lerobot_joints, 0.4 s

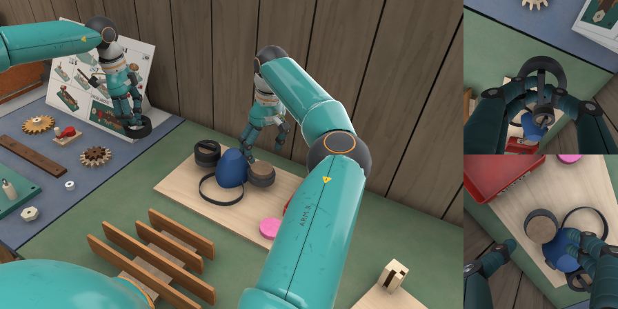R joints 117 39 -83 53 102 -92 -98, 635 -122 128, 1 -1 -100, -73 69 -1, 67, tips 0 -42 146, 12 42 146, -12 41 147. L joints 127 60 -108 67 -54 76 32, 619 226 152, 5 -17 -98, 99 11 3, 3, tips 0 10 144, 12 -10 146, -12 -9 146. Torso joints 431. Base. Camera -50 -249 691, 73 23 -64, 31 -95 2
{"right_j1.pos": 116.5, "right_j2.pos": 39.3, "right_j3.pos": -82.6, "right_j4.pos": 52.8, "right_j5.pos": 101.6, "right_j6.pos": -92.3, "right_j7.pos": -98.1, "right_grip.pos": 53, "right_thumb_x.pos": 0.0, "right_thumb_y.pos": -42.5, "right_thumb_z.pos": 145.7, "right_index_x.pos": 11.5, "right_index_y.pos": 41.6, "right_index_z.pos": 146.5, "right_middle_x.pos": -11.5, "right_middle_y.pos": 41.4, "right_middle_z.pos": 146.7, "left_j1.pos": 127.4, "left_j2.pos": 59.8, "left_j3.pos": -107.7, "left_j4.pos": 66.9, "left_j5.pos": -53.7, "left_j6.pos": 76.2, "left_j7.pos": 31.9, "left_grip.pos": 2, "left_thumb_x.pos": 0.0, "left_thumb_y.pos": 10.4, "left_thumb_z.pos": 144.1, "left_index_x.pos": 11.5, "left_index_y.pos": -9.8, "left_index_z.pos": 145.8, "left_middle_x.pos": -11.5, "left_middle_y.pos": -9.2, "left_middle_z.pos": 145.9, "t1.pos": 431.2, "forward.pos": 0.0, "left.pos": 0.0, "turn_left.pos": 0.0}

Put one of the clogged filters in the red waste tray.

{"right_j1.pos": 112.4, "right_j2.pos": 38.8, "right_j3.pos": -82.5, "right_j4.pos": 54.4, "right_j5.pos": 99.4, "right_j6.pos": -88.6, "right_j7.pos": -97.1, "right_grip.pos": 48, "right_thumb_x.pos": 0.0, "right_thumb_y.pos": -40.7, "right_thumb_z.pos": 145.7, "right_index_x.pos": 11.5, "right_index_y.pos": 39.4, "right_index_z.pos": 147.5, "right_middle_x.pos": -11.5, "right_middle_y.pos": 40.3, "right_middle_z.pos": 146.7, "left_j1.pos": 127.4, "left_j2.pos": 59.8, "left_j3.pos": -107.7, "left_j4.pos": 66.9, "left_j5.pos": -53.7, "left_j6.pos": 76.2, "left_j7.pos": 32.0, "left_grip.pos": 0, "left_thumb_x.pos": 0.0, "left_thumb_y.pos": -26.7, "left_thumb_z.pos": 117.5, "left_index_x.pos": 11.5, "left_index_y.pos": 23.2, "left_index_z.pos": 125.8, "left_middle_x.pos": -11.5, "left_middle_y.pos": 23.3, "left_middle_z.pos": 125.5, "t1.pos": 431.1, "forward.pos": 0.0, "left.pos": -0.1, "turn_left.pos": 0.0}
